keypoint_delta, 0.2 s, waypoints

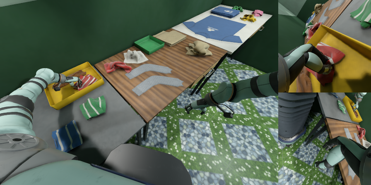R 297 528 236, 23 97 -6, -94 24 25, 53, tips 13 7 104, 18 72 106, 3 72 105. L -460 580 481, 2 100 6, -76 6 -64, 7, tips 13 -20 104, 17 -38 104, 4 -40 103. Base. Head 14 49. Camera 1382, -2 81 58, 100 2 0

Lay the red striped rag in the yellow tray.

R500500500505499499496501501t500500500i500501500m500500500 L500500500495500496505500505t499501500i500492502m500491500 B500500500 E499500
